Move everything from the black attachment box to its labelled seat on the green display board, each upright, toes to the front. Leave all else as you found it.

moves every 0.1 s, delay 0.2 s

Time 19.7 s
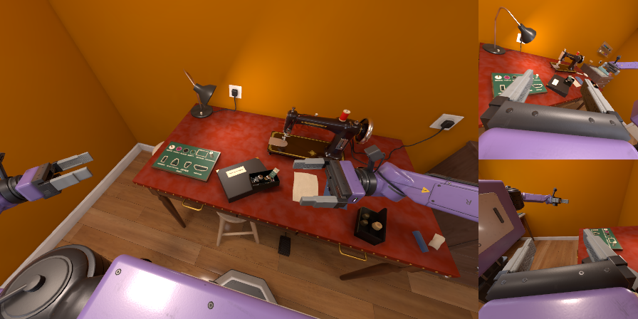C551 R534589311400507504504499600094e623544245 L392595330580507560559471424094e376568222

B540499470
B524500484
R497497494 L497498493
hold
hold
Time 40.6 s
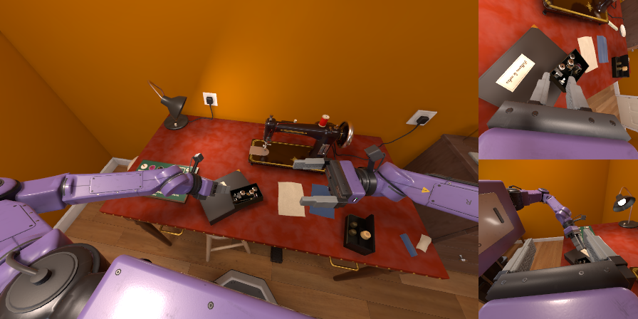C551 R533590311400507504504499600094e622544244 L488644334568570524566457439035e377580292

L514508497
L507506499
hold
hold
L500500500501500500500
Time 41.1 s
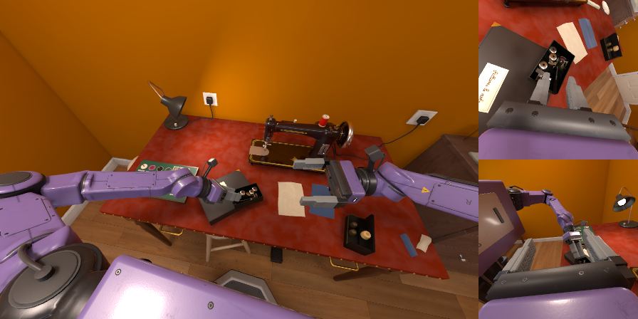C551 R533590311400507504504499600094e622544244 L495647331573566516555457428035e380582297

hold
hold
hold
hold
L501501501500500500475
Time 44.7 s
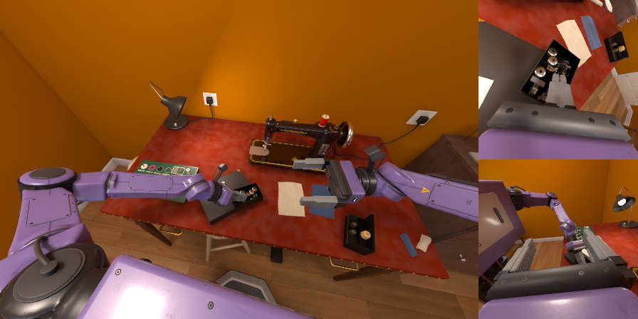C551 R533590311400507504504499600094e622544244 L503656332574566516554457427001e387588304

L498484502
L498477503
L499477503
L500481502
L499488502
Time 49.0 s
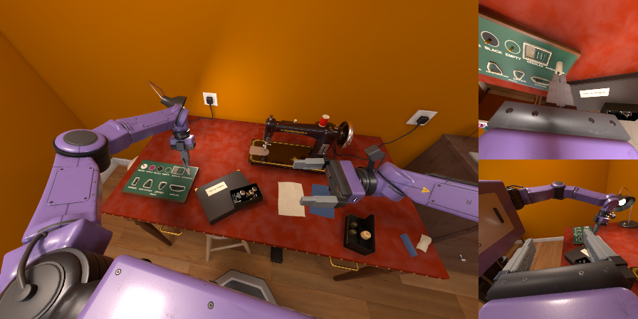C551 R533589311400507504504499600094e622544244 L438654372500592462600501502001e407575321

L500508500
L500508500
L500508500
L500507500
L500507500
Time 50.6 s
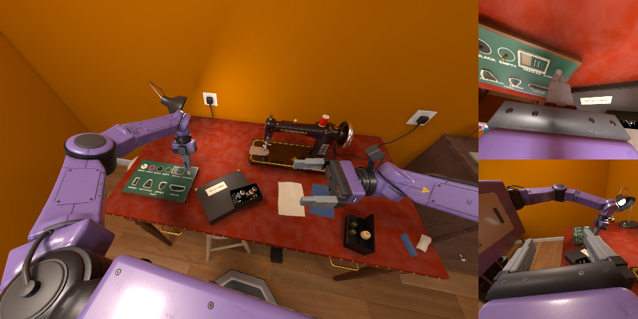C551 R533589311400507504504499600094e622544244 L438660372500592462600501502022e409578322

L500493499
L500482499
L500472500
L500465500
L504461498502501499500
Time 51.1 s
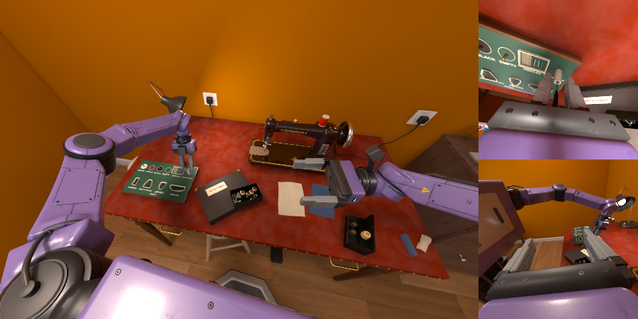C551 R533589311400507504504499600094e622543244 L438658372500592462600501502029e408576321

L510458496505503499500
L524463491512506498500
L540473485520510497500e471489481
L555485479528513495500e470497480
L564493476532516494500e474503482
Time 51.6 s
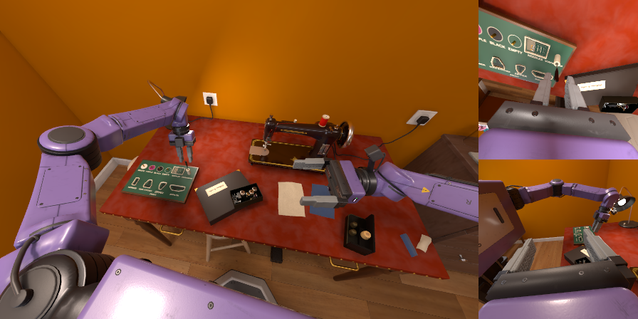C551 R533589311400507504504499600094e622544244 L442644371500595469600500498029e401569317

L570496474534516493500
L574497472534514493500
L577497469529509494500
L579498465522501495500
L579499462511490496500
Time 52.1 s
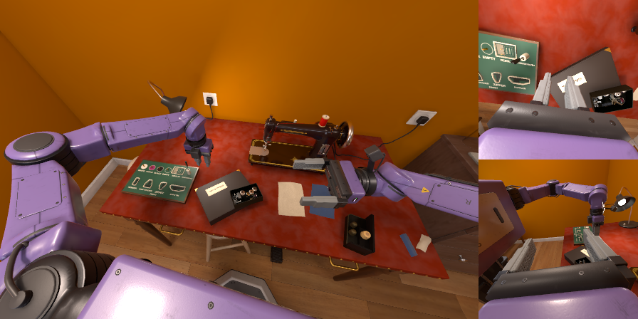C551 R533590311400507504504499600094e622544244 L467641362504599510598499478029e395570313

L576501461501479497500
L573501461492471497500
L570501461487467498500
L563507464486468498500
L552517470487472499500
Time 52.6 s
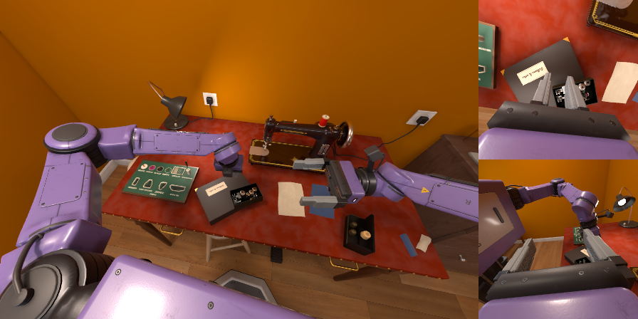C551 R533590311400507504504499600094e622544244 L496641348504598521600497497029e415571324

L537525479491480499500e539526507
L521527488e524522503
L509523495497495499500e509519500
L503515499e505509500
L500509500e502505500
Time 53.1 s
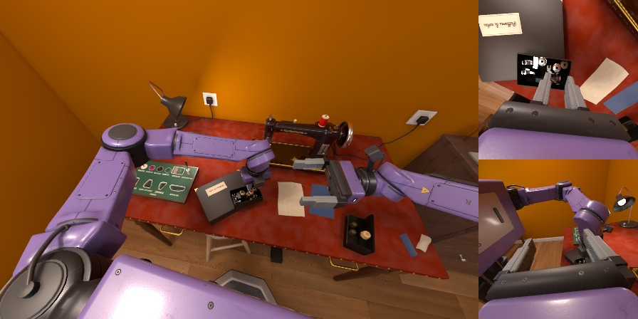C551 R533590311400507504504499600094e622544244 L513648338500600508596498528029e430578328

Le500501500
L500501500
hold
hold
hold
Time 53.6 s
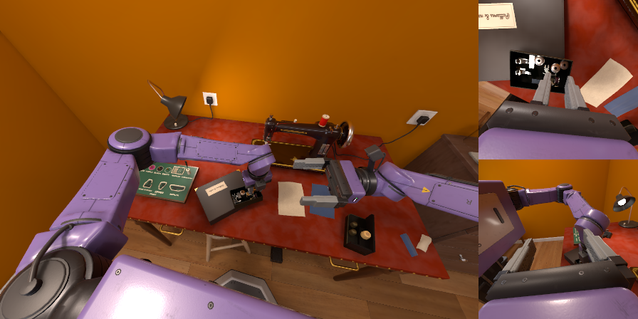C551 R533590311400507504504499600094e622544244 L513651338501600507596497529029e431579328

L500501500500499500488
L500503500500498501500
L499505500500497501500
L499506500500497501500
L499507499500497500500
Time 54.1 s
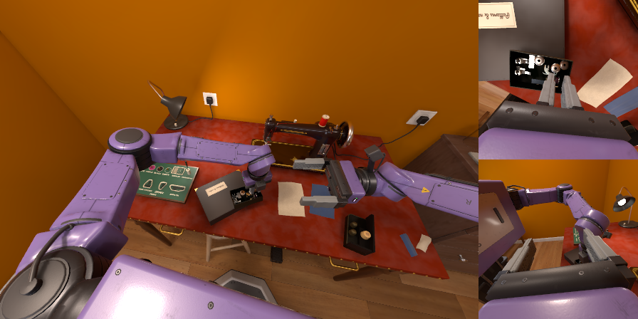C551 R533590311400507504504499600094e622544244 L513652338500600507595498530017e431579328

L499507500
L499507500
L500507500
L500507500
L500507500
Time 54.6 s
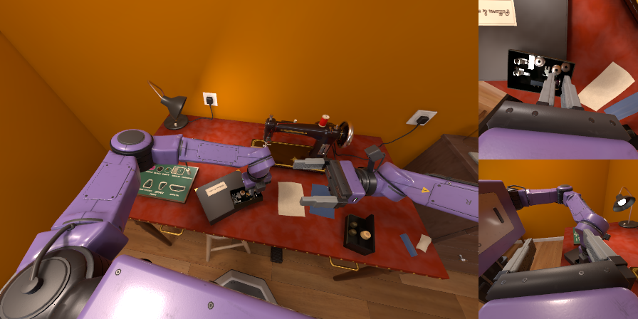C551 R533590311400507504504499600094e622544244 L513654338500600507594498533017e431581327

L500507500
L500506501
L500505500
hold
L500502500
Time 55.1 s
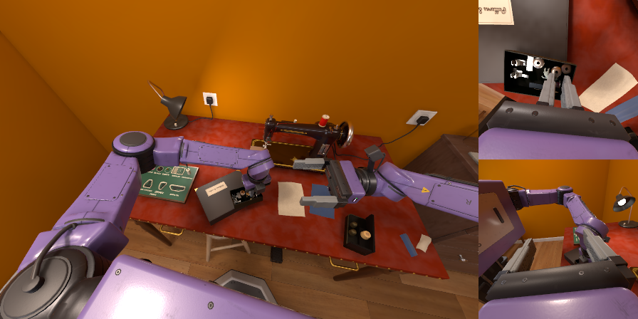C551 R533590311400507504504499600094e622544244 L513657339500600507595498533017e431582327

hold
hold
hold
L500500500500500500489
hold
hold
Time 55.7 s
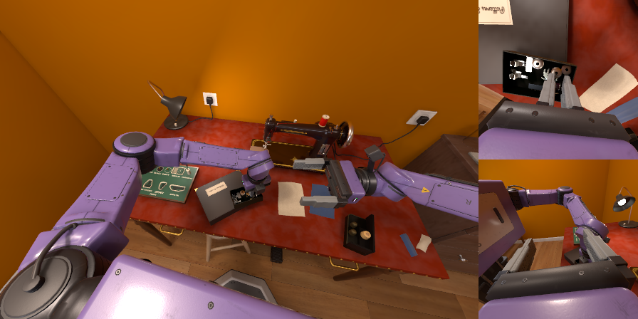C551 R533590311400507504504499600094e622544244 L513657339500600507595498533011e432582327

hold
L500499500
L499496500
L499491501
L498483502
L498477503
L499477503
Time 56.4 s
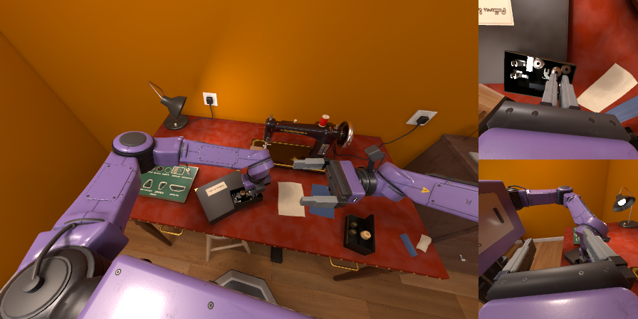C551 R533590311400507504504499600094e622544244 L512654339500600507594498533011e431581327

L499481502
L499488501
L500493501
hold
hold
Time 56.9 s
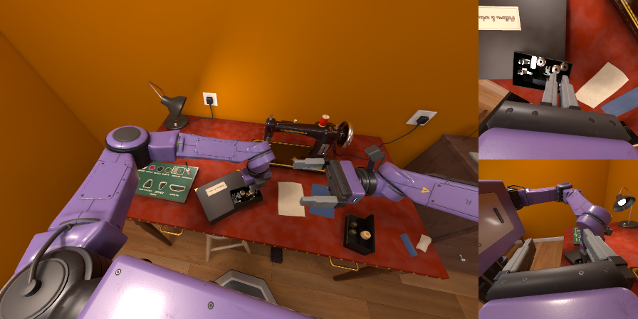C551 R533590311400507504504499600094e622544244 L512648340500600507595498533011e430577328

L500499500
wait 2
L475500506501504500500
L451500513502509500500
L429500519502513500500
L420499520502515501500
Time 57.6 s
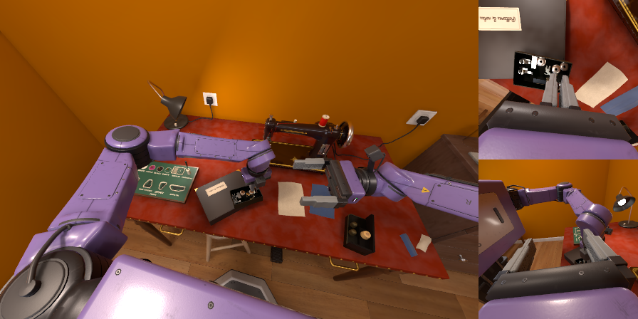C551 R533590311400507504504499600094e622544244 L509648341500600507595498531011e425577327

L418500520503516501500e430494470
L419500520503516501500
L419500520503516501500
L419499520503516501500
L418500520503516501500
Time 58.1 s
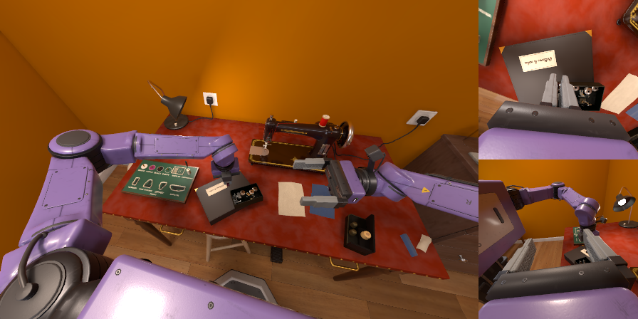C551 R533589311400507504504499600094e622543244 L480648348502599511599497511011e398574316

L419500520503516501500
L418500520503515501500
L419499521503516501500
L419500521503516501500
L419500521503516501500
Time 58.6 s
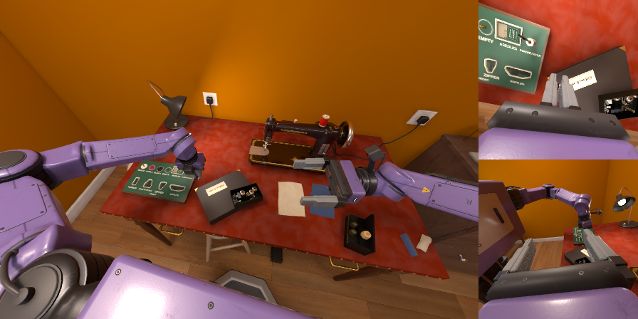C551 R533589311400507504504499600094e622543244 L445648357504599514599497488011e380573297

L418500520503516500500
L418500520503516500500
L418499520503516500500
L420501520503515501500
L426508519503514501500
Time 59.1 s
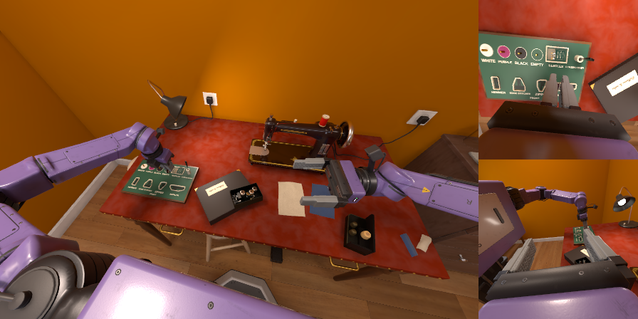C551 R533589311400507504504499600094e622543244 L414648365508598517594498467011e372574283

L437517516503512501500
L456528511502509501500
L475535506
L489534502
L496528500
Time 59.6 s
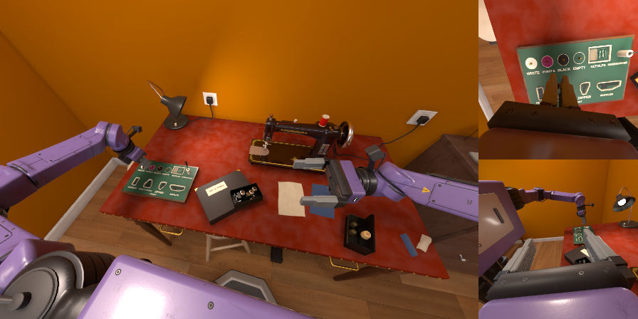C551 R534589311400507504504499600094e622543244 L392654371510598518588500453011e372575282

L499518500
L500511500
hold
hold
hold
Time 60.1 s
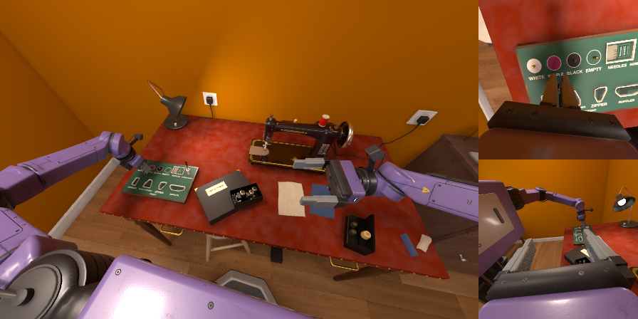C551 R533589311400507504504499600094e622543244 L390662371510598518588500452011e373575285

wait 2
L500500500
L500502500
L500504500
L500505499
L500504500
L500503499
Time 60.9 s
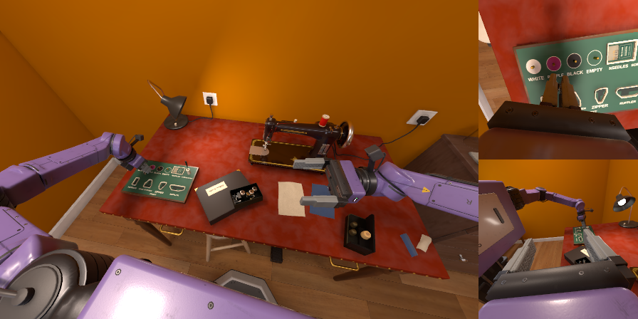C551 R533589311400507504504499600094e622543244 L391663371510598518588500452011e373575285

L500502500
hold
L500501500
hold
hold
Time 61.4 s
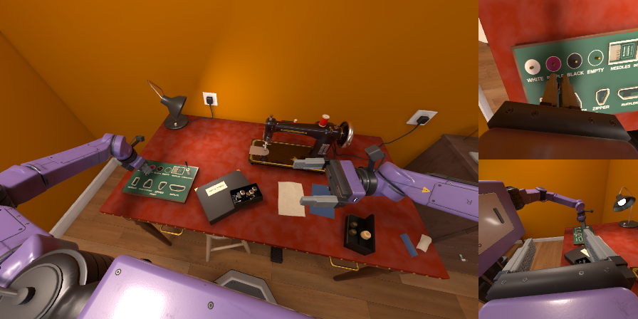C551 R533589311400507504504499600094e622543244 L391664371510598518588500452011e373575286

L500500500500500500526
hold
hold
hold
L500494500501498500500
L500482499502496501500
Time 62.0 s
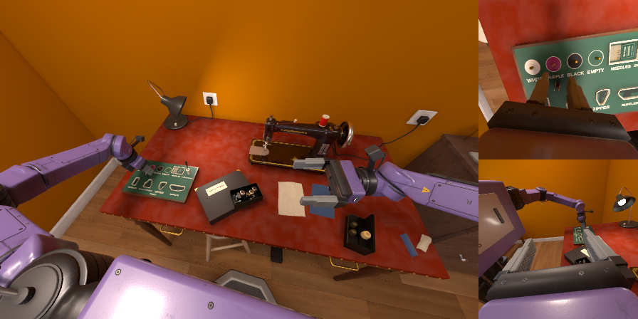C551 R533589311400507504504499600094e622543244 L391664371510598518588500452037e373575286

L501477499506490501500
L502481499511481502500
L503489499516474503500
L504495499519469504500
L504497499520468504500e493500482
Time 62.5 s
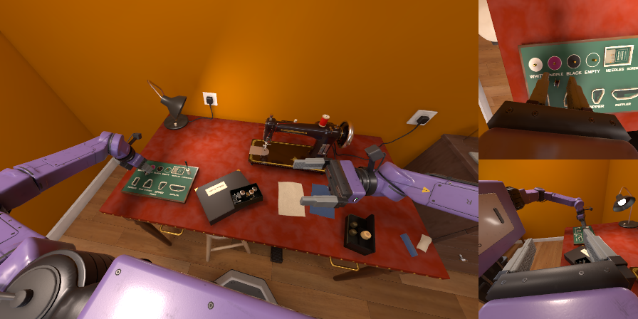C551 R533589311400507504504499600094e622543244 L391658371504596528594506467037e371575279

L504497499521468504500e496499488
L504497498521468504500
L503497497521467504500
L503496497521467503500
L503496497521467503500
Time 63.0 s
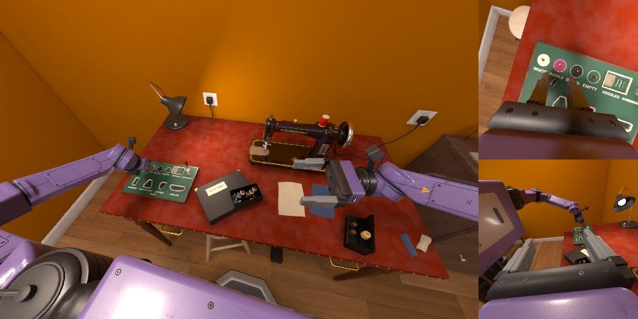C551 R533589311400507504504499600094e622544244 L392658370484586548599515507037e369576274

L502495496521467504500
L502496495521467504500
L502495494522467504500
L502496494522467504500
L502496493521467504500
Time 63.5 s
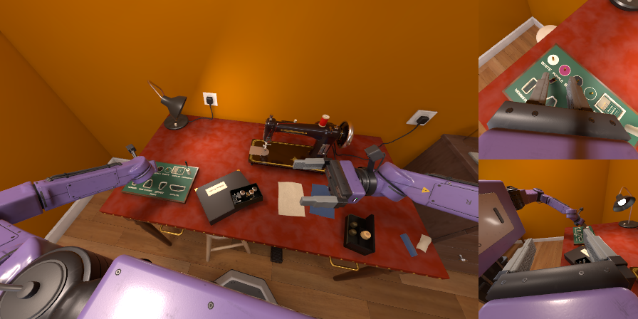C551 R533589311400507504504499600094e622544244 L393656368454569556582510556037e372577282

L502497492520466505500
L501500494518470504500
L498504497513478503500
L497507499508486502500
L496506500
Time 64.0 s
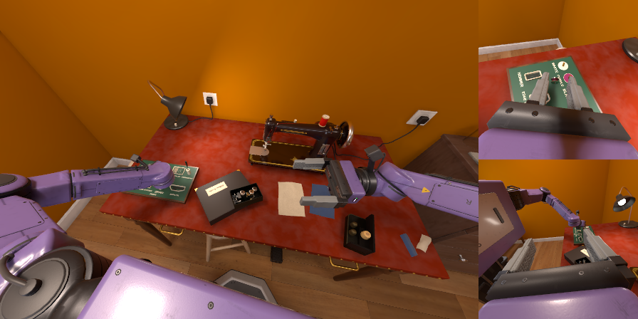C551 R533589311400507504504499600094e622544244 L393655366430553548555496583037e379579296

L497505500
hold
hold
hold
hold
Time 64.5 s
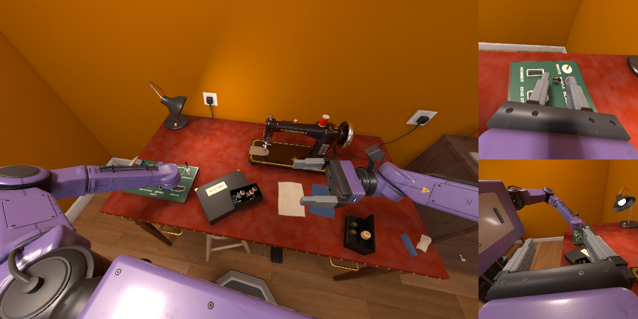C551 R533589311400507504504499600094e622544244 L392657366426550545547492588037e381579299

hold
L499500500500500500492
L498502501
L497504502
L497505502
L497506502
L497506502
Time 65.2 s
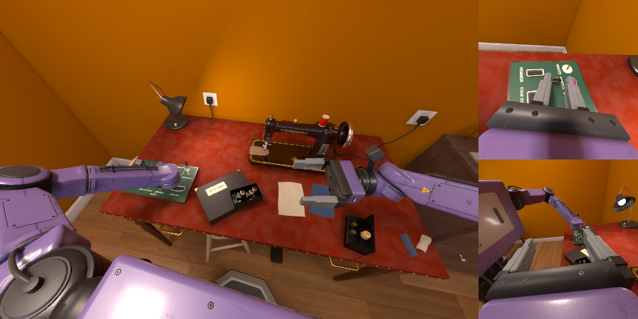C551 R533589311400507504504499600094e622544244 L392658366426550545547492588029e382580299

L497506502
L497506502
L496506502
L496506502
L496506502
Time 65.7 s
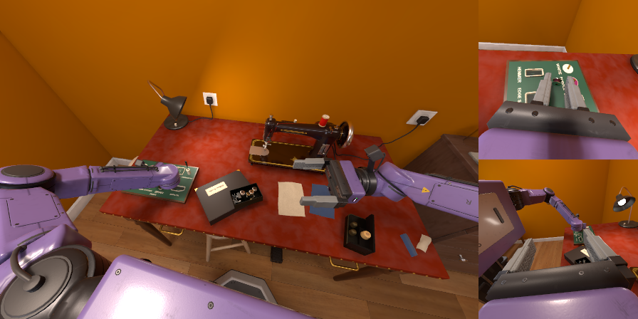C551 R533589311400507504504499600094e622544244 L390661367426550545547492588029e382580300

L497506502
L497506502
L496505502
L497504502
L498503501
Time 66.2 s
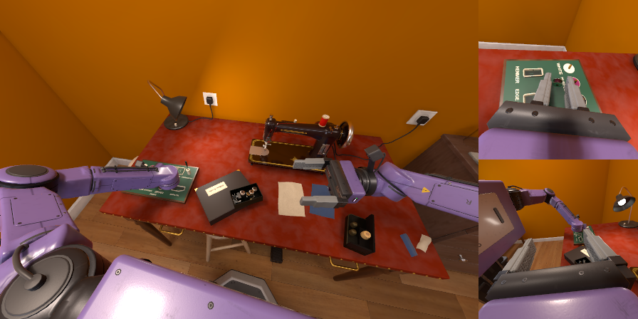C551 R533589311400507504504499600094e622544244 L389663368426550544547492588029e383581300

hold
hold
hold
L500500500500500500484
hold
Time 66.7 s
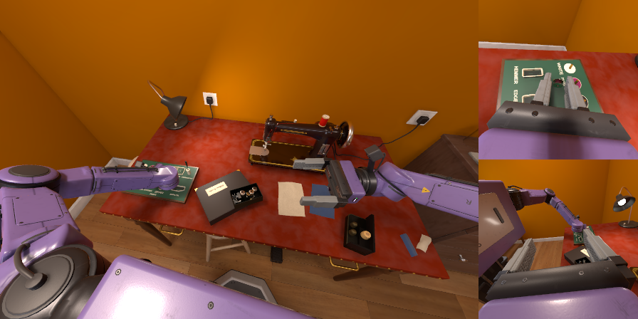C551 R533589311400507504504499600094e622544244 L388664368426550545547492588029e383581300

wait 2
L500499500
L500496500
L500492500
L500490500
L500490500
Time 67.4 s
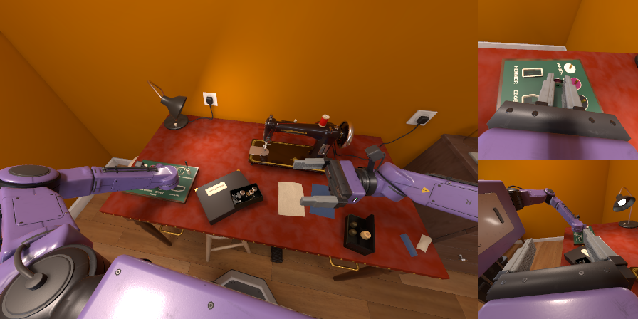C551 R533589311400507504504499600094e622544244 L388663368426550545547492588019e383581300

L500492500
hold
L500497500
hold
L500499500
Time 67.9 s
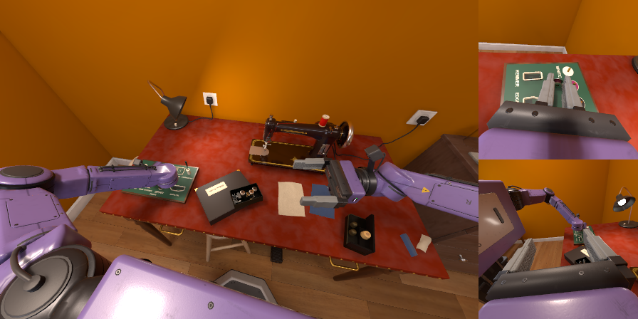C551 R533589311400507504504499600094e622544244 L388660368426550544547492588019e382580299

hold
hold
L500493502499498492500
L499487503497495484500
L498488505495492475500
L498495505494490469500
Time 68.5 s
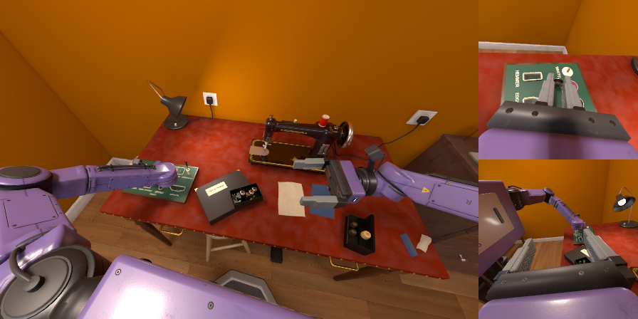C551 R533590311400507504504499600094e622543244 L388659369428554543545491589019e380579297

L499501507494489465500
L500504508494489463500
L501504508494489462500
L502503508494489462500
L502502508494489462500
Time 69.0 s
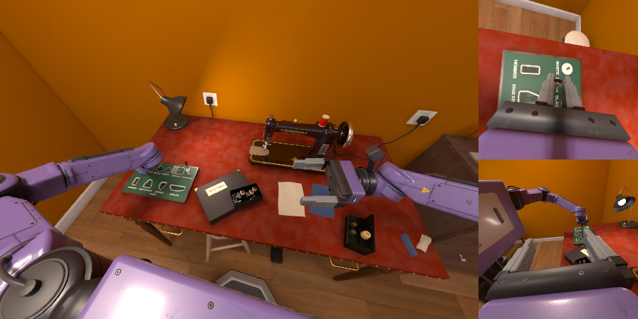C551 R533589311400507504504499600094e622544244 L388658371453584528526483595019e375576290

L502502508493489462500
L502501509493488462500
L502500509493488462500
L503499509494488462500
L503498509494488462500
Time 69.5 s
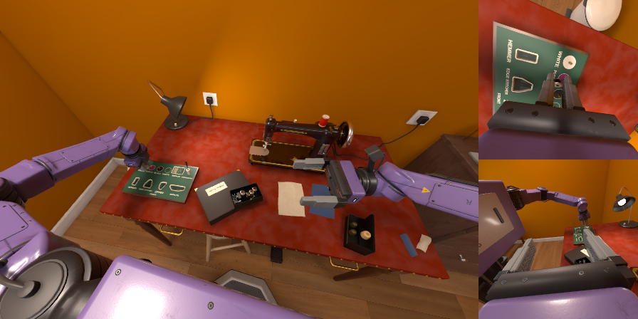C551 R533589311400507504504499600094e622544244 L388660375501599514500486599019e375576289

L503498509494488462500
L502499510494489464500
L502504509496491471500
L502508507498494481500
L502510504499497490500
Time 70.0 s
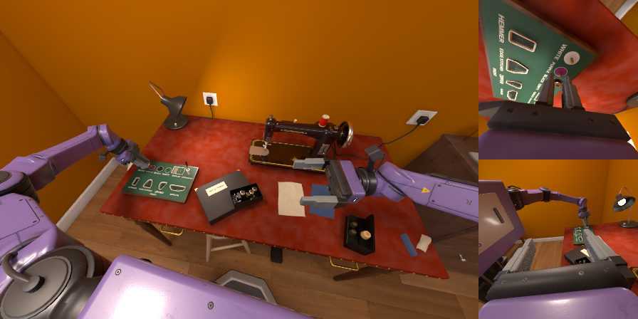C551 R533589311400507504504499600094e622544244 L389660378541591510483497598019e379578295

L501508501
Le502507501
hold
hold
hold
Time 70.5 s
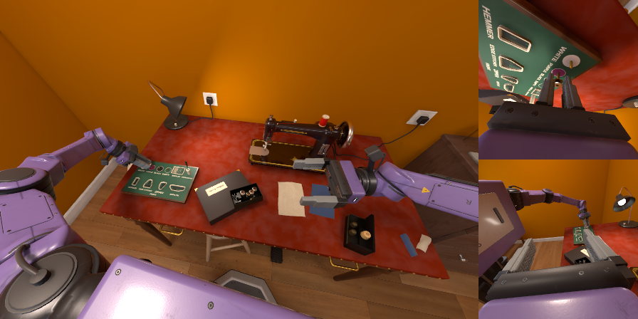C551 R533590311400507504504499600094e622544244 L389662379549587510480500598019e381582298

hold
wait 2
L500501500
L500503500
L501504500
L501506500
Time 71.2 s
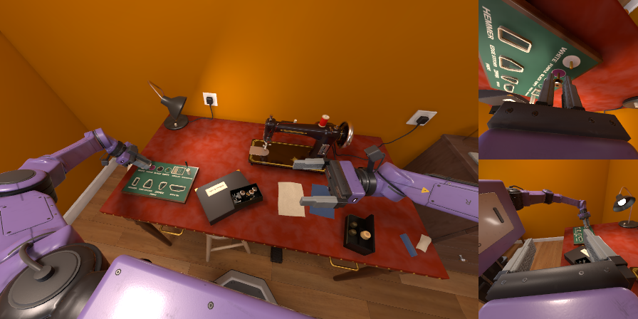C551 R533590311400507504504499600094e622544244 L389663379549587510480500598019e381582298

L500506500
L500506500
L499505500
L499505500
hold
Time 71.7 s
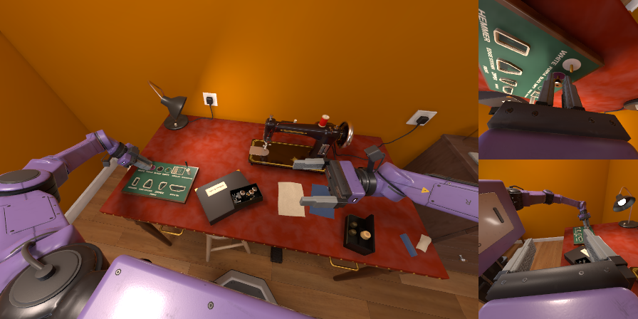C551 R533590311400507504504499600094e622544244 L390665379549587510480500598019e382583299

hold
hold
hold
L500500500499500500510
L500500500499500500507
L500500500
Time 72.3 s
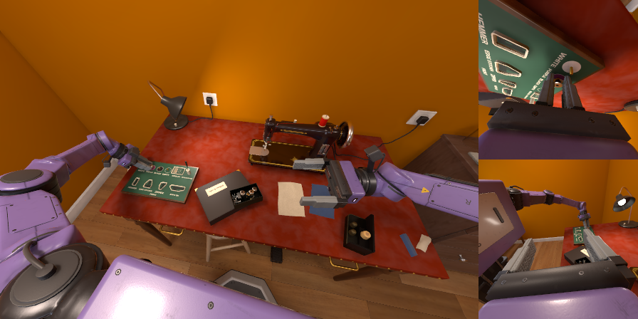C551 R533590311400507504504499600094e622544244 L389666379549587510480500598024e382584299

L500500500500500500500
L500498499
L500489499
L500477499
L501467500
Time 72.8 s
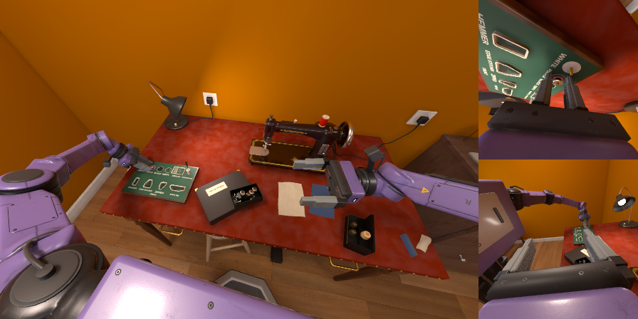C551 R533590311400507504504499600094e622544244 L389665378549587510480500598026e382583299

L503462499501502500500
L511460496504507501500
L521461492509513501500
L535468487514520502500
L545478483518527503500
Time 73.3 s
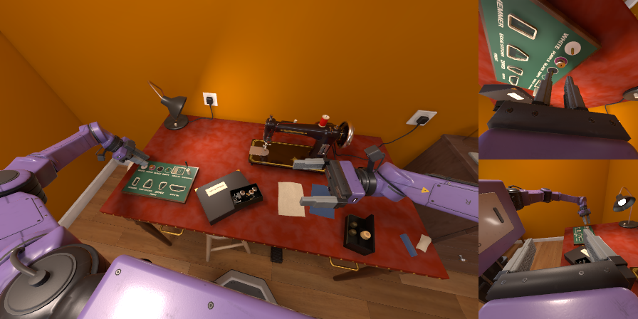C551 R533590311400507504504499600094e622544244 L392652378549587510485497599026e377578293

L552487481521531503500
L555494480522533503500
L556497479522533503500
L556499479522533503500
L556499478522533503500
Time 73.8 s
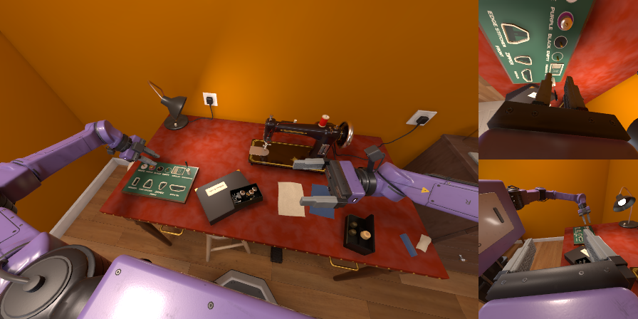C551 R533590311400507504504499600094e622544244 L411646371550586514524471593026e372575283

L556499479522533503500
L556499479522533503500
L557500479523533503500
L557499478523533503500
L557499478523533503500
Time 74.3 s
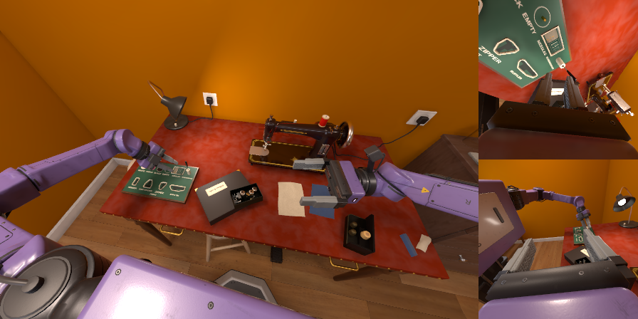C551 R533590311400507504504499600094e622544244 L434646362553583517564448557026e371575280

L556499478522533503500
L556499478522533503500
L556499478522533503500
L556499478523533503500
L556499478523533503500
